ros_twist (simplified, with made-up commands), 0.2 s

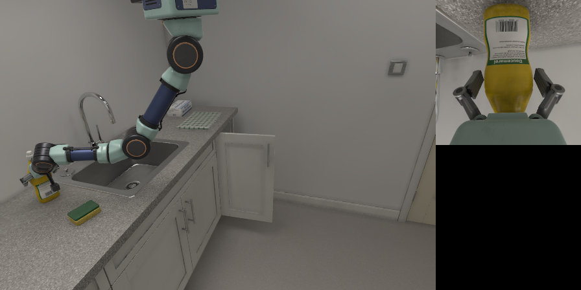R 451 469 1013, 76 14 -63, -18 98 0, 96. Base. Camera -700 521 1531, 66 -61 -44, -70 -71 -7

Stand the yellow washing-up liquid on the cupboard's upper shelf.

twist: {linear: {x: 0.003, y: 0.000, z: 0.000}, angular: {x: 0.04, y: -0.01, z: 0.04}}
gripper: {position: 0.072}
cmd_vel: {linear: {x: 0.000, y: 0.000}, angular: {z: 0.00}}
